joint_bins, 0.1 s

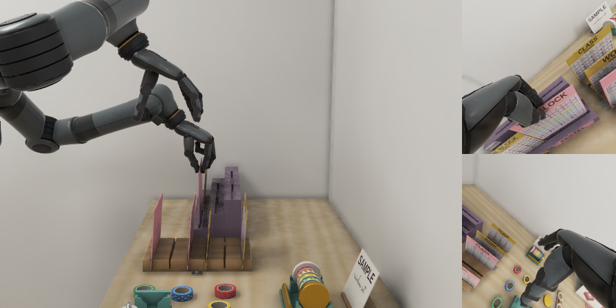R joints 84 55 -53 110 -113 94 -112, 505 -24 375, 0 0 -100, 100 0 0, 96, tips 17 -13 122, 29 106 123, 6 107 125, -18 107 121. L joints 10 51 -8 115 38 -71 23, 583 348 185, 6 5 -100, -99 9 -6, 0, tips 16 -39 123, 24 -52 125, 6 -52 125, -13 -42 57. Torso joints 702. Camera 541 -1160 502, 8 98 -18, 100 -8 0

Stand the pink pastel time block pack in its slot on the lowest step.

128 128 128 128 128 128 128 255 128 128 128 128 128 128 128 128 128 128 128 128 128 127 126 127 126 130 128 0 128 128 128 128 128 128 128 128 128 128 128 128 128
